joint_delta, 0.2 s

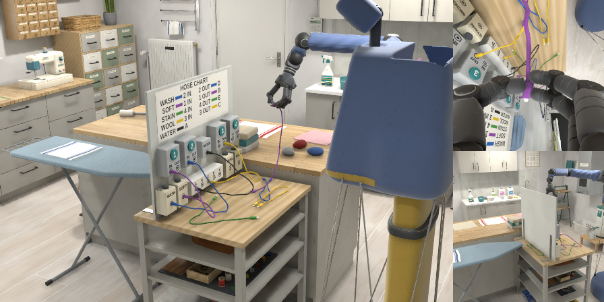R joints 110 81 -105 111 -67 23 -32, 671 -471 447, 19 49 -85, -93 37 0, 4, tips 0 -15 159, 15 10 160, -15 14 160. Torso joints 894. Base. Camera -516 1993 1134, 49 -81 -32, -86 -51 -2

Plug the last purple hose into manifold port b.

R533492529488456513540496t500509495i500493496m500492496 B500500500
